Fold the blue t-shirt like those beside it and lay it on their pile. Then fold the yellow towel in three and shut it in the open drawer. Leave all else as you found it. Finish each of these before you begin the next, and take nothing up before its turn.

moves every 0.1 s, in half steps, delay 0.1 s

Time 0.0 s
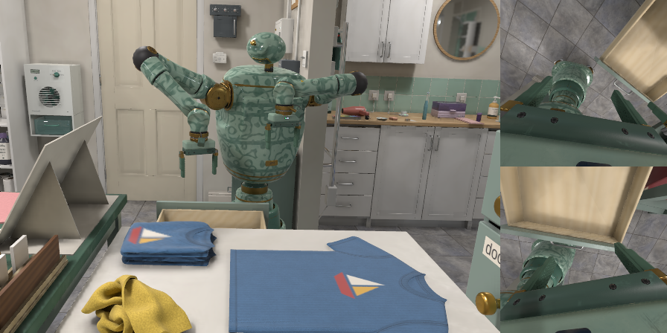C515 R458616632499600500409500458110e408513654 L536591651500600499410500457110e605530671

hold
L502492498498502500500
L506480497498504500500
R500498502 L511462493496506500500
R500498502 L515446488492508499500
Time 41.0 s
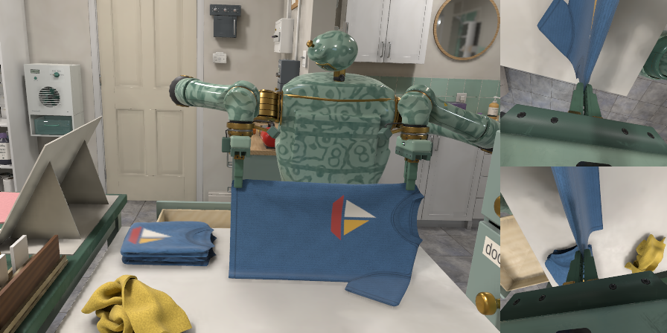C515 R496586511500599489504489401004e454533575 L606583513501599490497511599004e671553539

R500452524490500499500 L500454524490500501500e511448507
R500454524490500499500 L500454524492500499500
R500456524492500499500 L502454524492500499500
R500458524492500501500 L500456524492500499500
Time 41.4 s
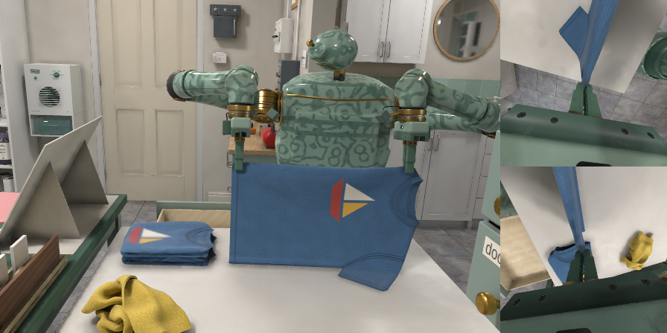C515 R496576516501598483503483402004e451530581 L606573518501599483497517599004e673543540

R499456526492500501500 L499456526492500499500
R499456528492500499500 L499454526492500499500
R499456528492500499500 L499454526490500501500
R497456526492500501500 L499456526490500501500
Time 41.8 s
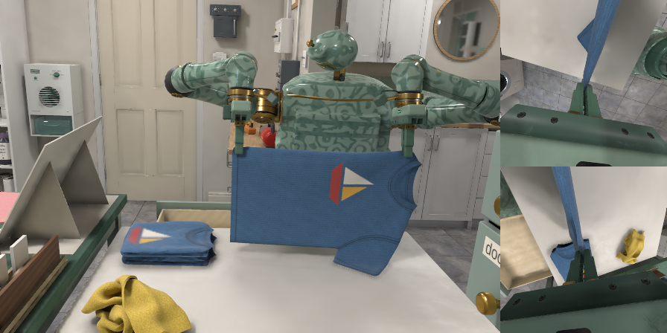C515 R496567521501597477503477403004e449527587 L606564523501597477497523597004e673534542

R499456526492500501500e499492514 L499456526492500499500e504448517
R499456526492500499500e493486527 L501456526492500499500
R499456528490500499500e493486529 L499454526492500499500
R499456528492500499500 L499456526492500499500
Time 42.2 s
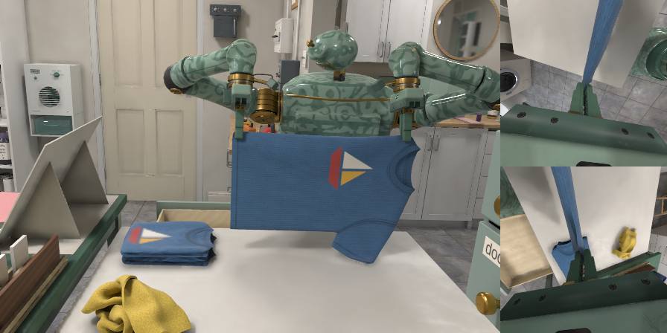C515 R495558527501596471503471404004e447525592 L606555528501595470497530595004e674524546

R499456526492500501500 L499456526492500499500
R499458526492500501500 L499456526492500499500
R500460524492500499500 L500458524492500499500
R500464522494500499500 L500464522492500499500e503458526
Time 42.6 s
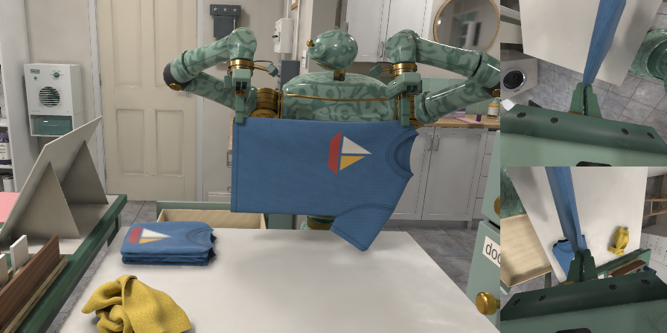C515 R495549532501594465504465407004e446523597 L605546534502594465497535594004e674515549

R500474516496500500500 L500474516e504466524
R499482510496500502500 L501482510496500500500
R500490504 L500490504
L500496502
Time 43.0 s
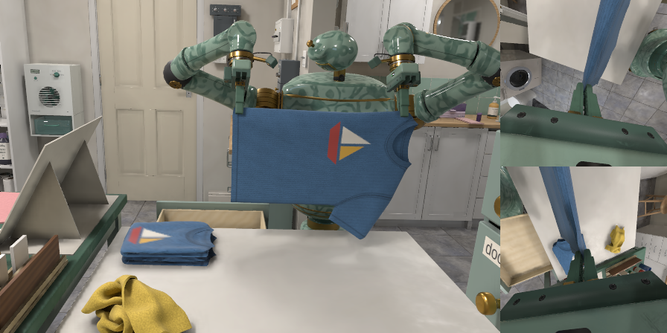C515 R495544535501592461503461408004e445522600 L605541537502592461498539592004e674509554

hold
hold
hold
hold
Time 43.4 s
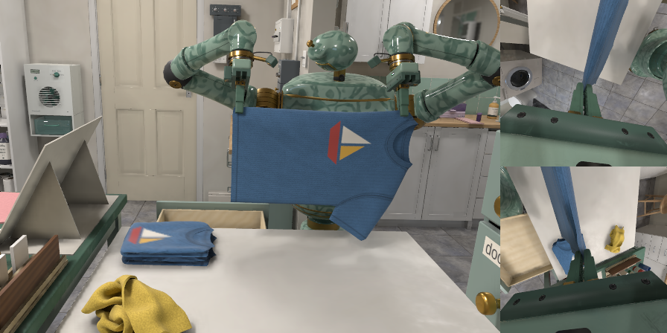C515 R495544535501592462503462408004e445522600 L605541537502592461498539592004e674508554

hold
hold
hold
hold
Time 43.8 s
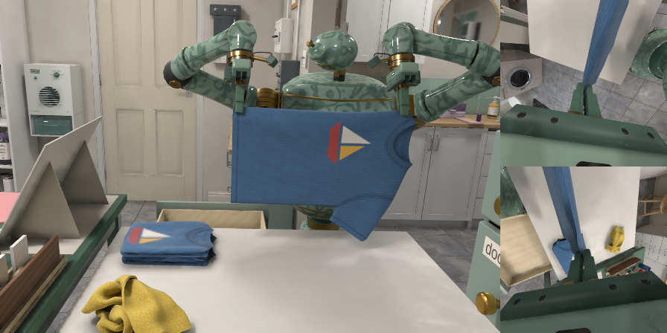C515 R495544535501592462503462408004e445522600 L605541537502592461498539592004e674508554

hold
hold
hold
hold
R500498502
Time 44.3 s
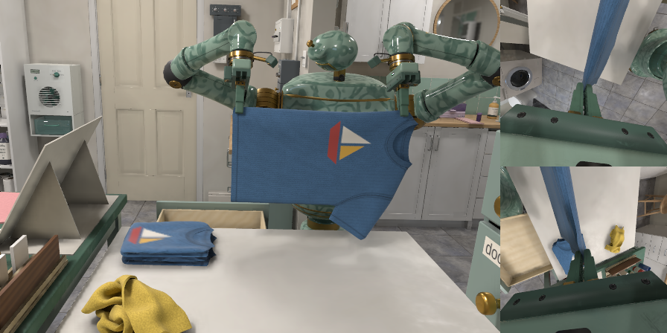C515 R495544535501592462503462408004e445522600 L605541537502592461498539592004e674508554

hold
hold
hold
hold
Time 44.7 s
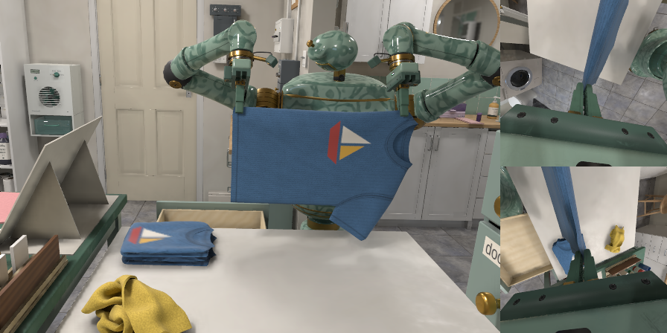C515 R495544535501592462503462408004e445522600 L605541537502592461498539592004e674508554

R500504498 L500502498
R501508494 L501508494
R501514488 L501516488500500502500
R502518482498500498500 L502522482
R500524478 L502526478
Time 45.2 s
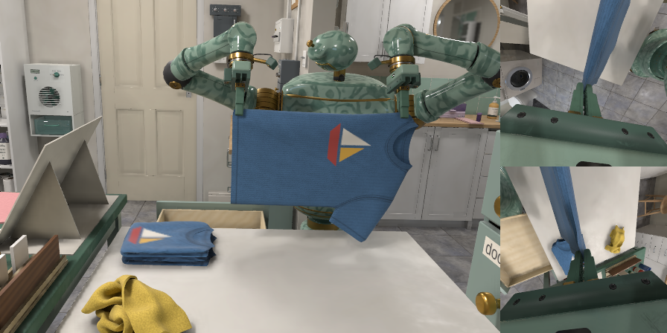C515 R495546533501592462503462408004e445523598 L605543535501592461497539592004e675511552

R500528476 L502528476
R501528474 L503528474498500502500
R501526472 L503528472
R501524472 L501528472
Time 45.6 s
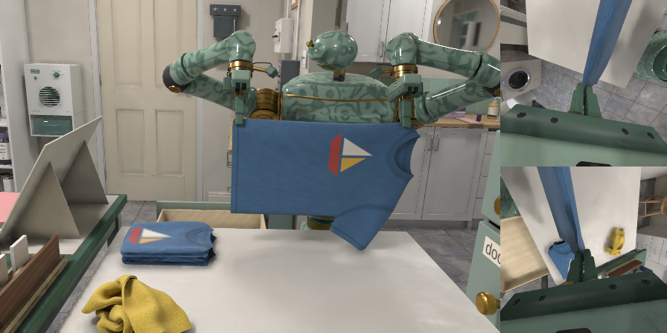C515 R495551528501592461503461408004e445525596 L606549530501592461497539592004e675516550

R501526472500500500500 L501528472500500500500
R501526472 L501526472502500500500
R501526472502500500500 L501526472
R501524472 L501526472
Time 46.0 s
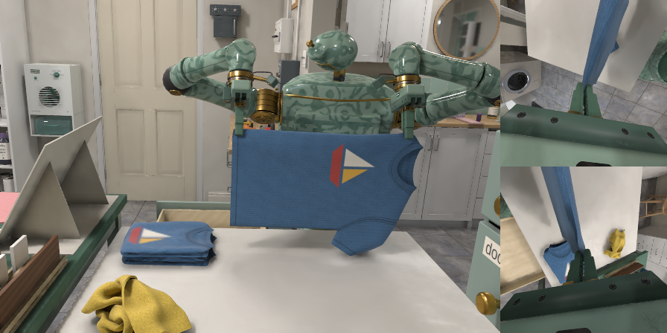C515 R495558521501592462503462408004e447527591 L606555523501593462497538593004e676524546

R501526470e503504486 L501526472502500500500e497534486
R501526470500500500500 L501526472e497534488
R503524472 L501526472e497530490
R501524472502500500500 L501526470500500500500e495532489
